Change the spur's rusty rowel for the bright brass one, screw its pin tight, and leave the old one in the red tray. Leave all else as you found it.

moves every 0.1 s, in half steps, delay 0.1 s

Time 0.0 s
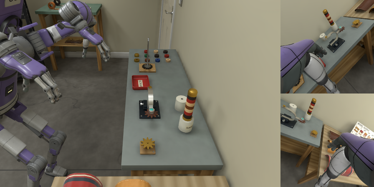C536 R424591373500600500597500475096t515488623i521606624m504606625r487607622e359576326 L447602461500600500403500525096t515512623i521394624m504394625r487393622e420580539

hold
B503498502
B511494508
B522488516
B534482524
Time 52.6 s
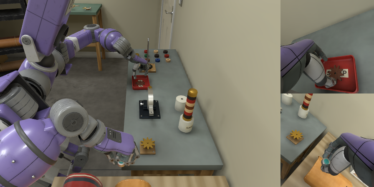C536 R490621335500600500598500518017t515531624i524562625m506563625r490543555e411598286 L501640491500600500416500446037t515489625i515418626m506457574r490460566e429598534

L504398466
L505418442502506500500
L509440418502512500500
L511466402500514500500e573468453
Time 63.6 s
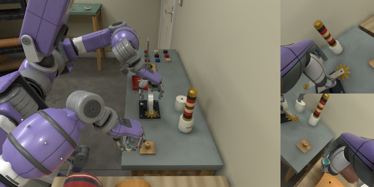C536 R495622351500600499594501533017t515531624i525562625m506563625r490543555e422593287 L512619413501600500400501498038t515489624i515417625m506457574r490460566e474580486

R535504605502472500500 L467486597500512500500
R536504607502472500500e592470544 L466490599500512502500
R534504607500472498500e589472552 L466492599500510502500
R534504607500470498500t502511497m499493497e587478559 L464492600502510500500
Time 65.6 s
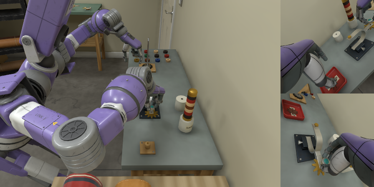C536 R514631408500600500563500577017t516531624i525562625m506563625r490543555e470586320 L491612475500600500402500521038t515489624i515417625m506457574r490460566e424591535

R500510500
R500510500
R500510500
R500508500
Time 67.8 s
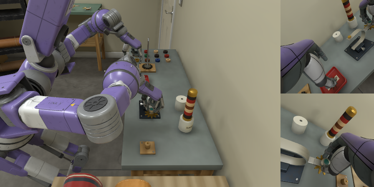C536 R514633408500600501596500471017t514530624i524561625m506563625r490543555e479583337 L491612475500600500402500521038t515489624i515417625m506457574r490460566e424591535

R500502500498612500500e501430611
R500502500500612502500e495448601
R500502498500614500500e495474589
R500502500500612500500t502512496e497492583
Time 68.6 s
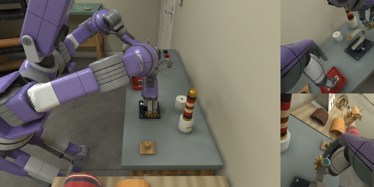C536 R514634408500600500496500400020t514529624i524563625m506564625r490543555e480571371 L491612474500600500402500521038t515489624i515417625m506457574r490460566e424591535

Rt500498500i500502500m500502500
R502500500500500500500t500497500i500503500m500503500
Rt500497500i500503500m500503500
R500500500i500503500r500499503
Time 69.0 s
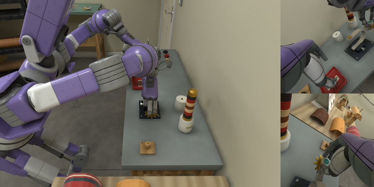C536 R515634408500600500496500400025t514526624i524566625m506567625r490543555e480571371 L491612474500600500402500521038t515489624i515417625m506457574r490460566e424591535

Rt501499500r500499505
R500502500500498500500r500499505
R500502500500470500500i500501500r500499506
R500502500500428500500r500499505
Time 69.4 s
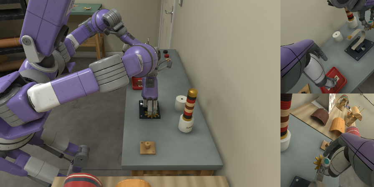C536 R514634408500600500497500400028t515525624i524568625m506568625r490542560e480571371 L491612474500600500402500521038t515489624i515417625m506457574r490460566e424591535

R500500500500400500500r500499504e487466441
R500500500500390500500
R500498500500392500500
R500498500500392500500r500500501
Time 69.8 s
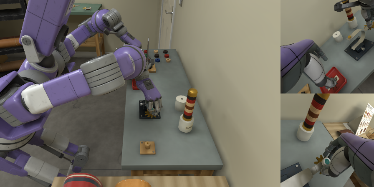C536 R515634408500600500566500425029t515525624i524569625m506568625r490540565e478565360 L491612475500600500402500521038t515489624i515417625m506457574r490460566e424591535

R498500500500392500500e480500403
R498500500500390500500
R500500498500392500500
R500502498500390502500e473530407
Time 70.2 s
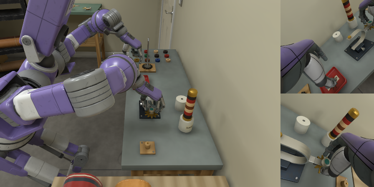C536 R514634408500600500599499486029t515525624i524569625m506568625r490540566e474565340 L491612474500600500402500521038t515489624i515417625m506457574r490460566e424591535

R500502498500398502500
R500500498502408500500
R502500499502420500500t500502500i500498500m500498500
R504500499502452500500t500505500i500496500m500496500
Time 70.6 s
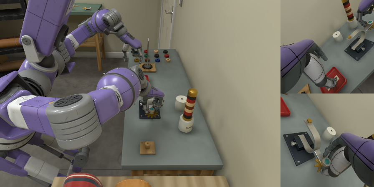C536 R514634408501600499581500558029t515525624i524569625m506568625r490540566e469572324 L491612474500600500402500521038t515489624i515417625m506457574r490460566e423591535

Ri500496500m500496500
Rt500504500i500496500m500496500
R500500500500508502500t500502499i499500500m499500500
R500502500500538502500t501507498i499499499m500499499r500500498e506504508
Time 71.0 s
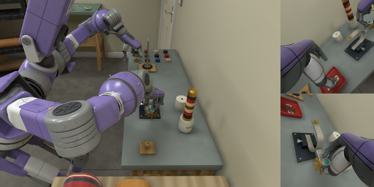C536 R514634408500600500568500574021t515528625i524564625m506564625r490540566e468575321 L491612474500600500402500521038t515489624i515417625m506457574r490460566e424591535

R500502502500568500500t501511497i499497499m500497498r500500497e516512518
R501500502500592500500t501511497i499496499m500496498r500500497
R501498502500602500500t502511497i499495499m500495499r500500497
R501498502500608498500r500500497
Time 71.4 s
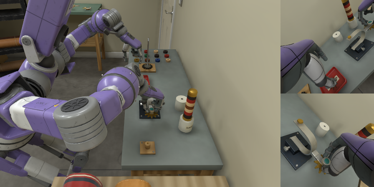C536 R514634408499600500595501530018t514530624i523563625m506563624r490540563e471575326 L491611474500600500402500521038t515489624i515417625m506457574r490460566e424591535

R502498500500612498500r500500497
R502498500498612500500t503511497r500500497e527478605
R502500500498612500500r500501497e519476611
R502498500498614500500t503512497r500501497
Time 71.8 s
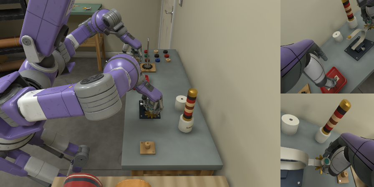C536 R514634408499600501587501451018t514530624i523563625m506563625r490541559e477571344 L491612474500600500402500521038t515489624i515417625m506457574r490460566e424591535

R502498500498610500500
R502500500498612500500e506502590
R500500500500612500500r500501499e500498580
R500498500500588500500t502506498i500498499m500498499
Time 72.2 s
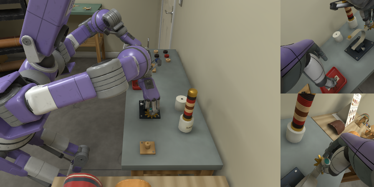C536 R514634408500600500535500406018t514530624i523563625m506563625r490541557e480570363 L491612474500600500402500521038t515489624i515417625m506457574r490460566e424591535

R500498500500544500500t500499500i500499500m500499500r500500501
Ri500501500m500501500r500499501
Rt500498500m500501500
Rt500498500i500502500m500502500
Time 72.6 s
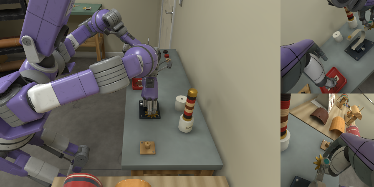C536 R514634408500600501496501400021t514528624i523564625m506564625r490542557e480571370 L491612474500600500402500521038t515489624i515417625m506457574r490460566e424591535

Rt500497500i500503500m500503500
Rt500498500
R500500500500498500500m500502500r500499504
Rt501499500i500501500r500499506
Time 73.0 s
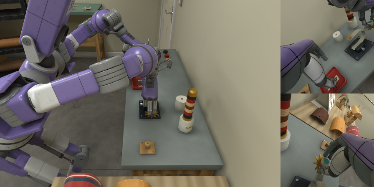C536 R514634408500600500496500400026t514526624i523567625m506567625r490541557e480571370 L491612474500600500402500521038t515489624i515417625m506457574r490460566e424591535

R500500500500474500500m500501500r500499506
R502500500500432500500m500501500r500500504e491472469
R500500500500400500500i500501500r500500503 L500500500
R499500498498390500500
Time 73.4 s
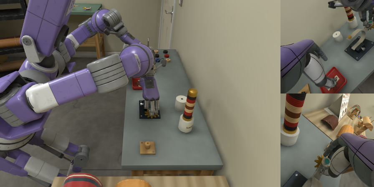C536 R515634408500600500529500404028t515525624i523568625m506569625r490540564e479569367 L491612475500600500402500521038t515489624i515417625m506457574r490460566e424591535

R500500500500390500500
R500500500500390500500
R500500500500390500500e479496405
R498500500500390500500
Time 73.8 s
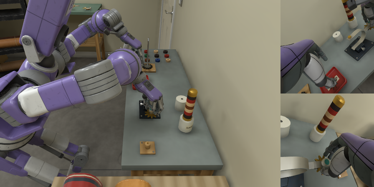C536 R514634408500600500589500455029t515525624i523569625m506569625r490540566e476565351 L491612475500600500402500521038t515489624i515417625m506457574r490460566e424591535

R498498500500390500500
R500500498500390500500
R502500499502396500500e473532422
R502502500501408502500
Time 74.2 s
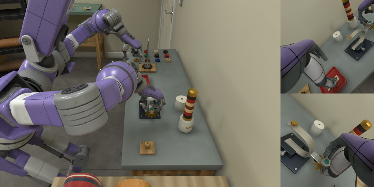C536 R514634408501600499594500533029t515525624i523569625m506569625r490540566e471569330 L491612474500600500402500521038t515489624i515417625m506457574r490460566e423591535

R502500500502416500500t500501500i500499500m500498500
R502500499502448500500t500503500i500496500m500495500
R502500499500482500500
Rt500503500i500496500m500495500
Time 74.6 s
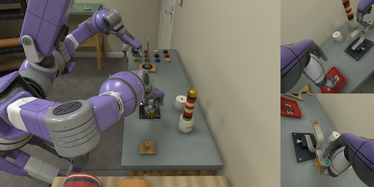C536 R514634408501600500567499574024t515527624i523567625m506565625r490540566e468575321 L491612474500600500402500521038t515489624i515417625m506457574r490460566e423591535

R500500500500506500500t500498500i500496500
R500502500500534502500t501502500i500499500m500499500e507508506
R500502500500568502500t501508498i500499499m500498498r500500498e517516516
R500500500500590500500t501511498i499498499m500496498r500500497
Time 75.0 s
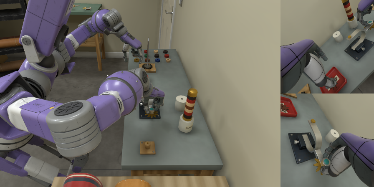C536 R514634408500600500574500567021t515527624i523563625m506563626r490540566e469575322 L491612474500600500402500521038t515489624i515417625m506457574r490460566e424591535

R500498500500600498500t501510498i499496499m500495498r500500497
R501498502500606498500r500500497
R502498500500612500500t502510498i500494499m499493498r500500497
R502498500500612500500t502511497r500500497e527476605
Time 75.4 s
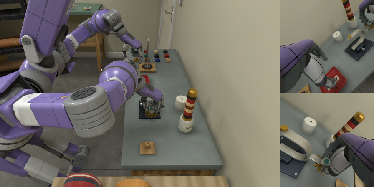C536 R514634408500600500600500502019t514530624i523563625m507563625r490540562e474573333 L491612474500600500402500521038t515489624i515417625m506457574r490460566e424591535

R500500500498612500500t502512497m500493498r500501497e519474609
R500498500498612500500t502513497m500493498r500501497
R500500500498610500500
R500500500498610501500e505500585
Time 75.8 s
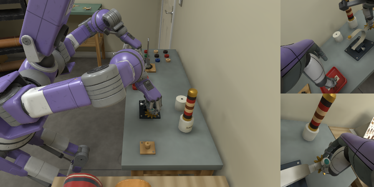C536 R514634408500600501562500422018t514530624i524562625m506562626r490541558e479570354 L491612475500600500402500521038t515489624i515417625m506457574r490460566e424591535

R500500500500610502500t503513496r500501499e498494580
R500498502500592500500t502507498i499497499m500496498
R500498502500546500500t500501500i500499500m500499500r500500501
R500500500t499499500i500501500m500501500r500499501
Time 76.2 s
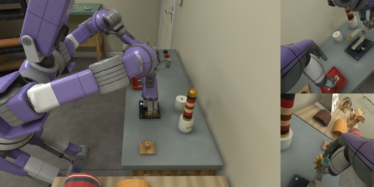C536 R514634408500600500502500400018t515530624i524562625m506563626r490542557e480571369 L491612475500600500402500521038t515489624i515417625m506457574r490460566e424591535

Rt500498500i500501500m500501500
Rt500498500i500502500m500502500
Rt500497500i500503500m500502500
Rt500497500i500504500m500503500
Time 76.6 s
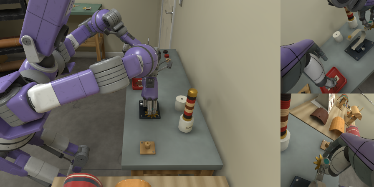C536 R514634408500600500496500400023t514527624i524565625m506565626r490541558e480572370 L491612475500600500402500521038t515489624i515417625m506457574r490460566e424591535

Rm500504500r500500502
R500500500500498500500m500503499r500499505
R500500500500486500500t501500500r500499506
R502500500500448500500r500500505
